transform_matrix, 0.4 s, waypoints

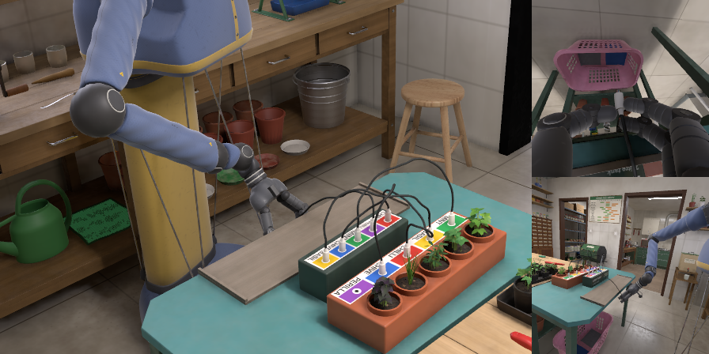R 562 -305 720, 64 -3 -77, 25 95 18, 5, tips 0 -16 159, 15 13 161, -15 9 159. Base. Camera 1501 -1843 1878, -49 73 -47, 85 52 -7
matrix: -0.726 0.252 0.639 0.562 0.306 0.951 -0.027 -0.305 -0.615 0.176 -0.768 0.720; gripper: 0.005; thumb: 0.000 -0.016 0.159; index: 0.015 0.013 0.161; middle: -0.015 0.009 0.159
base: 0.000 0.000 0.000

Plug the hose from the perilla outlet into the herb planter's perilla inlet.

matrix: -0.726 0.252 0.640 0.562 0.307 0.951 -0.027 -0.305 -0.615 0.176 -0.768 0.720; gripper: 0.000; thumb: 0.000 -0.010 0.155; index: 0.015 0.005 0.158; middle: -0.015 0.005 0.158
